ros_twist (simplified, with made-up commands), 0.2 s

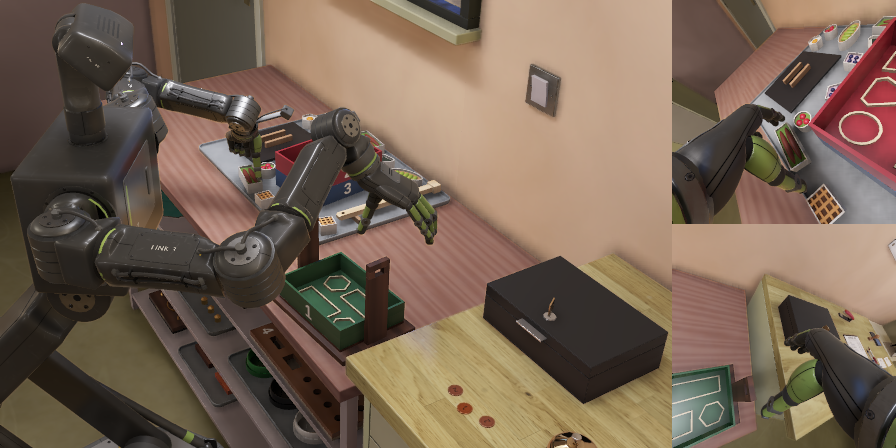R 559 -29 274, 0 0 -100, 100 0 0, 96, tips 15 -12 123, 21 106 124, 4 106 125, -13 107 122, -28 104 102. L 213 555 76, 8 6 -99, 30 -95 -4, 96, tips 16 11 123, 24 -105 124, 7 -105 125, -10 -40 66, -21 -40 59. Base. Camera 543 -1333 1108, -6 84 -54, 100 7 0

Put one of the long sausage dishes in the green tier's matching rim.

right_twist: {linear: {x: 0.002, y: 0.000, z: -0.001}, angular: {x: 0.00, y: 0.00, z: 0.00}}
right_gripper: {position: 0.096}
right_thumb: {thumb_x: 0.000, thumb_y: 0.000, thumb_z: 0.000}
right_index: {index_x: 0.000, index_y: 0.000, index_z: 0.000}
right_middle: {middle_x: 0.000, middle_y: 0.000, middle_z: 0.000}
right_ring: {ring_x: 0.000, ring_y: 0.000, ring_z: 0.000}
right_little: {little_x: 0.000, little_y: 0.000, little_z: 0.000}
left_twist: {linear: {x: -0.016, y: -0.020, z: -0.021}, angular: {x: 0.10, y: -0.07, z: 0.58}}
left_gripper: {position: 0.096}
left_thumb: {thumb_x: 0.000, thumb_y: 0.000, thumb_z: 0.000}
left_index: {index_x: 0.000, index_y: 0.000, index_z: 0.000}
left_middle: {middle_x: 0.000, middle_y: 0.000, middle_z: 0.000}
left_ring: {ring_x: 0.000, ring_y: 0.000, ring_z: 0.000}
left_little: {little_x: 0.000, little_y: 0.000, little_z: 0.000}
cmd_vel: {linear: {x: 0.000, y: 0.000}, angular: {z: 0.00}}
